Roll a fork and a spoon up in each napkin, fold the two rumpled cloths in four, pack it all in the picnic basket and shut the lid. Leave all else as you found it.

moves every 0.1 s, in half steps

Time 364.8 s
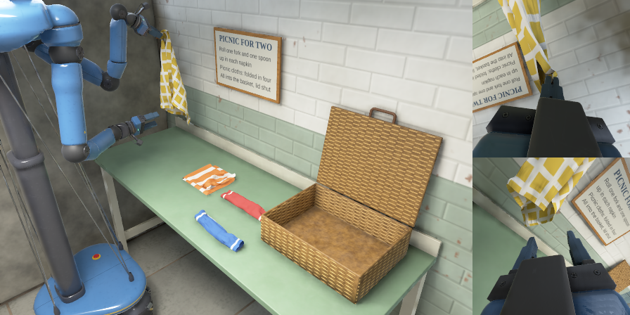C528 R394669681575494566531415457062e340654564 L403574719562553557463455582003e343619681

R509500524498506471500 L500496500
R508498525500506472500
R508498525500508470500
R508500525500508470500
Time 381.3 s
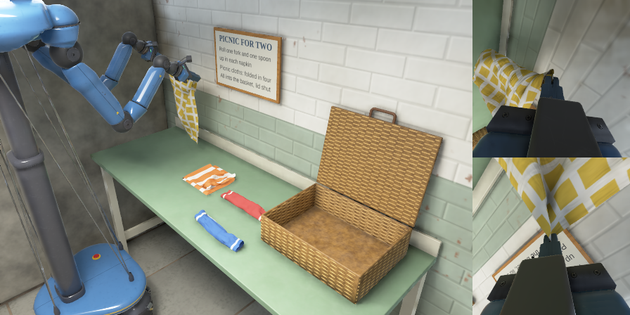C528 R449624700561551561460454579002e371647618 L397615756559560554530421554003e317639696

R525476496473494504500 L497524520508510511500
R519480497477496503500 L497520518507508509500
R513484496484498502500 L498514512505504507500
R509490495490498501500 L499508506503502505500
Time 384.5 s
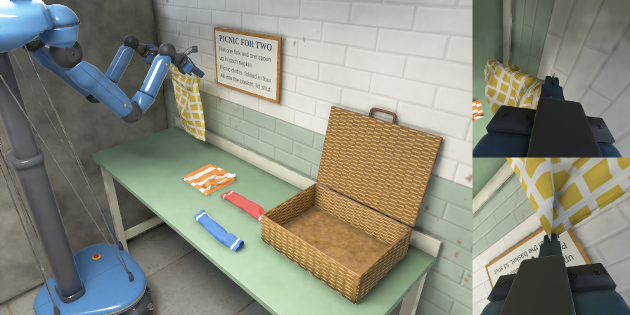C528 R453620699558562554457467584002e380640626 L397620760558561554539421548003e315639697

hold
hold
hold
hold
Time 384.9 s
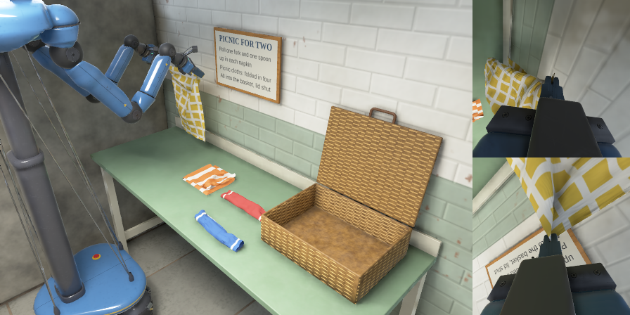C528 R453620699558562554457467584002e380640626 L397620760558561554539421548003e315639697

hold
hold
hold
R500504500 L500504500
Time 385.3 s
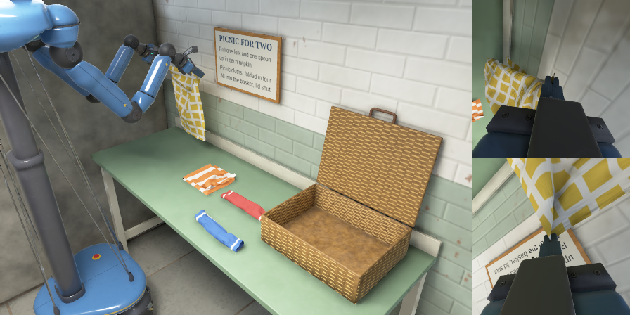C528 R453620699558562554457467584002e380640626 L397620760558561554538421548003e315639697

R500518500e500518500 L500518500e498518500
R500534498e500536500 L498534500e498536500
R500546498e498544498 L500546500e496546499
R502546500e498542498 L500546502e496544499
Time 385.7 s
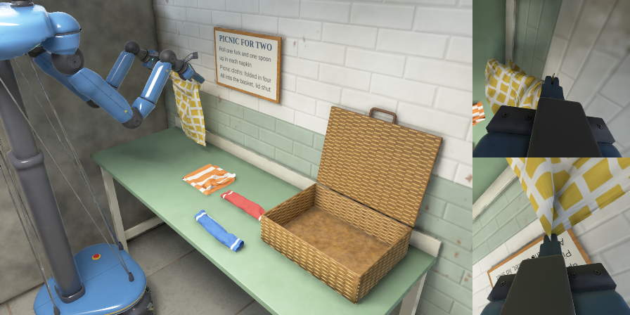C528 R453628699558562553457467584002e379646626 L397628760558561554539421548003e315646697

R502544500e498542500 L500544500e496542499
R500540500e500540500 L500540500e498540500
R498536498e500538502 L498536500e500538500
R498528498e503536505 L498528500e504536503
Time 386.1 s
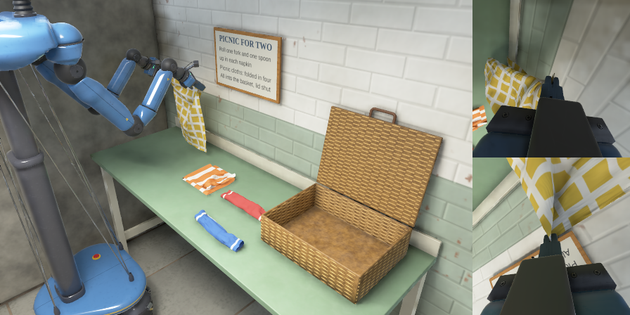C528 R453637699558562553457467584002e379655625 L397637760558561554539421548003e314655696

R500514498e505524507 L498514500e507526505
R500502500
hold
hold
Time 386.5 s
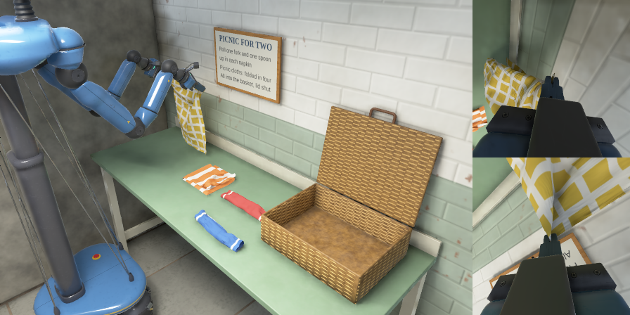C528 R453638699558562554457467584002e380658626 L397638760558561554539421548003e315658697

hold
hold
hold
R504500503 L504504503
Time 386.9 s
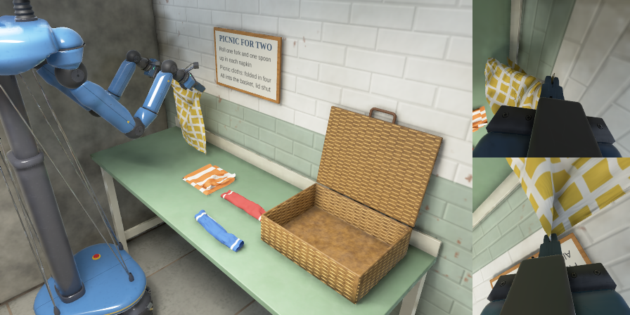C528 R453638699558562554457467584002e380658626 L397638760558561554539421548003e315658697

R507500505 L505506507502502500500
R515500508500502500500 L510510514
R520500513 L514516518502502502500
R524500518 L517520523501504504500
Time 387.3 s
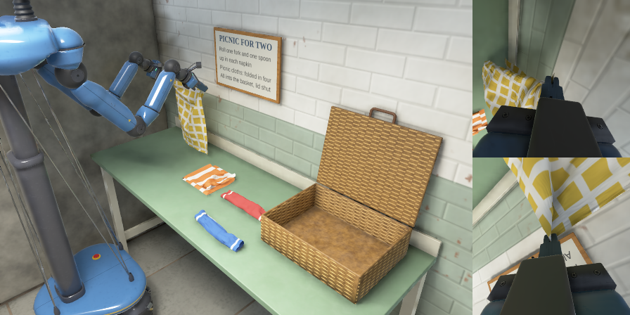C528 R456638701558562553458467584002e382657628 L399641763558561554540421547003e316658698

R526500518 L519522525502504502500
R519504511 L513524520502502502500
R508508501 L503526510502502502500
R492514489498502502500 L486524496501502504500
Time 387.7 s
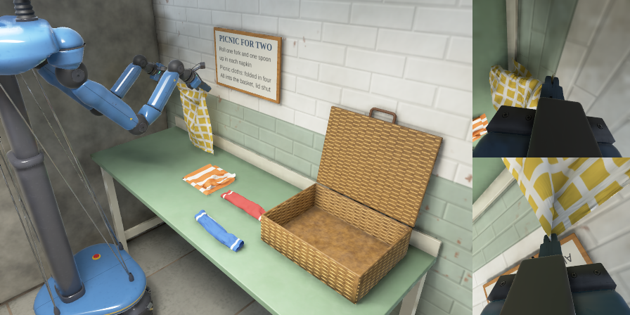C528 R460640704558562553458467584002e383655629 L402647766558562552543422545003e315657699

R479518477 L474524484499500504500
R468520469498500502500 L467524475497500504500
R463524464495500503500 L464526470497500504500
R463526464495502503500 L462526468497498506500
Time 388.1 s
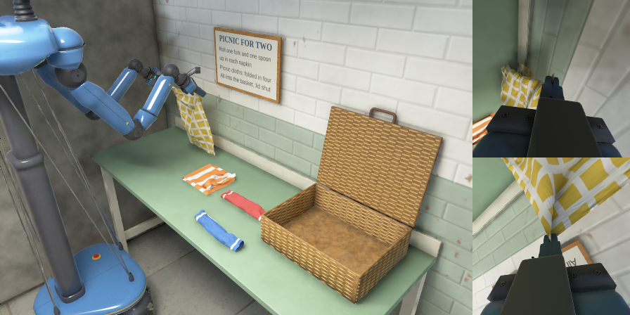C528 R453645697556565552459468585002e379660625 L396653761557564551545424546003e310662695

R465528465495502503500 L462528470497498506500
R463530462495500503500 L462530470497500506500
R461532462495500505500 L460532468497500506500
R461534462495502505500 L459534466495498505500
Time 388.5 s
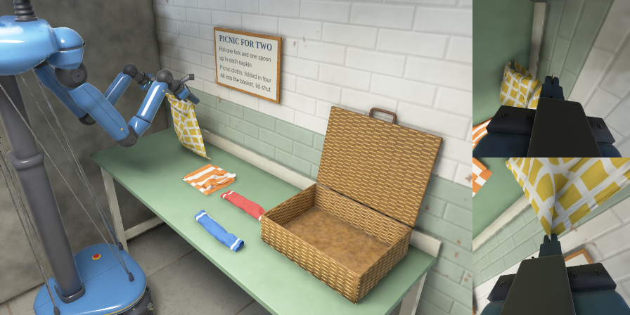C528 R445652690553568550460469586002e373665618 L388659753555568549548427548003e303667690

R459536460493502505500 L459536466495498507500
R457538459493502507500 L459538466495500509500
R459540460493502507500 L459538466495500507500
R459540460493500507500 L459538466493498507500
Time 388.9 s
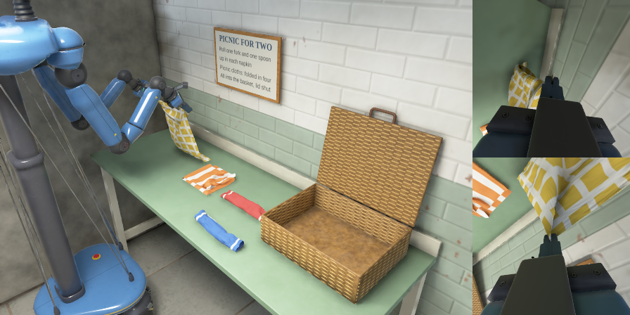C528 R435661681550573547462471588002e365670611 L379668746551573546551431551003e295671684

R457540459493500507500 L459540466493498509500
R457540459493502507500 L459540466495500509500
R457540459493502507500 L459538466495500507500
R459540460493500505500 L459538466495500507500
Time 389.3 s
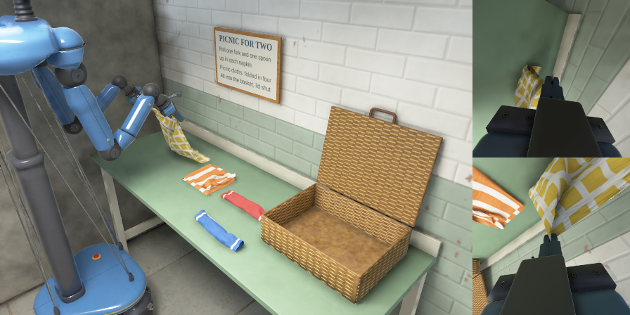C528 R427669674547577543463472589002e357673603 L372675739548577543554436554003e287674678

R459540460493500505500 L459538466493500507500
R457538461491502507500 L459538466493498509500
R457538461491502509500 L459538466493498509500
R461536462491500509500 L459536466493500509500
